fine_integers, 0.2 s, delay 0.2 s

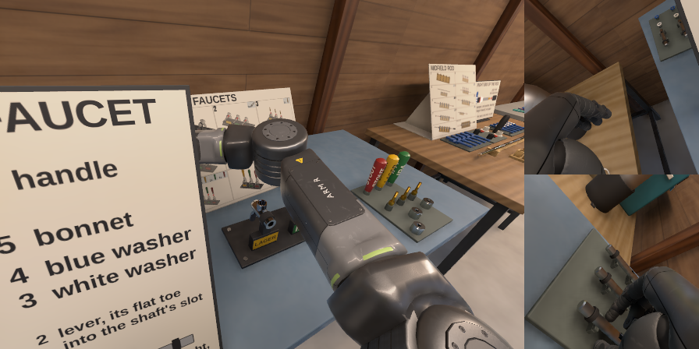R 654 -46 29, 27 5 -96, 30 95 13, 12, tips 15 28 124, 15 66 126, 6 44 74, -10 40 66, -21 39 60. L 341 270 236, 0 0 -100, -100 0 0, 96, tips 15 12 123, 21 -106 124, 4 -106 125, -13 -107 122, -28 -104 102. Base. Head -45 29. Camera 131 -63 440, 55 -62 -57, -69 -71 10
65384,-4597,2944,4596,28418,1324,1180,1513,2809,12405,1526,6601,12576,634,4377,7424,-999,4042,6629,-2136,3929,5981,34139,27003,23618,22224,-22183,53,9600,1507,1201,12308,2108,-10567,12423,399,-10620,12530,-1252,-10690,12154,-2813,-10437,10222,0,0,0,-7780,5040

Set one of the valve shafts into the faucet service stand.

65398,-4603,2974,4598,28413,1323,337,1512,3329,12434,1629,5820,12584,629,4371,7427,-1001,4043,6632,-2127,3902,5947,34140,27005,23616,22228,-22188,50,9600,1507,1201,12308,2108,-10566,12423,399,-10619,12530,-1252,-10690,12154,-2813,-10437,10222,7,-15,0,-7762,5039
